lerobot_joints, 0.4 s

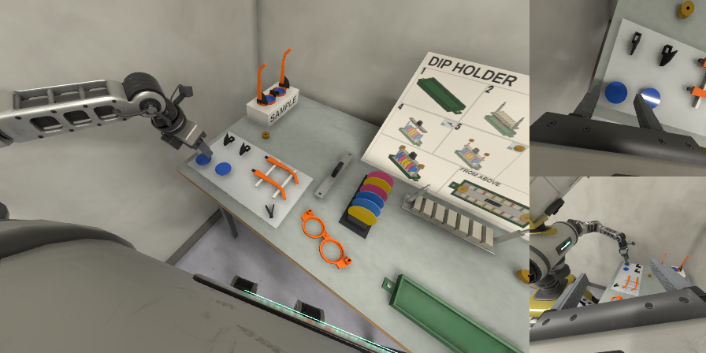R joints 30 59 13 112 -38 86 -51, 323 -229 407, 0 98 -21, 97 5 23, 110. L joints 43 77 -57 119 -113 68 29, 410 329 63, 30 -7 -95, -21 -98 0, 60. Torso joints 398. Base. Head 19 54. Camera 109 24 461, 55 19 -81, 33 -94 0
{"right_j1.pos": 29.7, "right_j2.pos": 59.5, "right_j3.pos": 12.6, "right_j4.pos": 112.4, "right_j5.pos": -37.9, "right_j6.pos": 86.5, "right_j7.pos": -50.6, "right_grip.pos": 100, "left_j1.pos": 43.0, "left_j2.pos": 77.1, "left_j3.pos": -56.6, "left_j4.pos": 118.7, "left_j5.pos": -113.2, "left_j6.pos": 67.6, "left_j7.pos": 29.3, "left_grip.pos": 54, "t1.pos": 398.3, "forward.pos": 0.0, "left.pos": 0.0, "turn_left.pos": 0.0, "pan.pos": 19.1, "tilt.pos": 54.4}

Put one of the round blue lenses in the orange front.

{"right_j1.pos": 29.7, "right_j2.pos": 59.5, "right_j3.pos": 12.6, "right_j4.pos": 112.4, "right_j5.pos": -37.9, "right_j6.pos": 86.5, "right_j7.pos": -50.6, "right_grip.pos": 100, "left_j1.pos": 41.0, "left_j2.pos": 75.6, "left_j3.pos": -57.9, "left_j4.pos": 116.8, "left_j5.pos": -115.9, "left_j6.pos": 65.1, "left_j7.pos": 29.5, "left_grip.pos": 54, "t1.pos": 398.3, "forward.pos": 0.0, "left.pos": 0.0, "turn_left.pos": 0.0, "pan.pos": 19.1, "tilt.pos": 54.3}
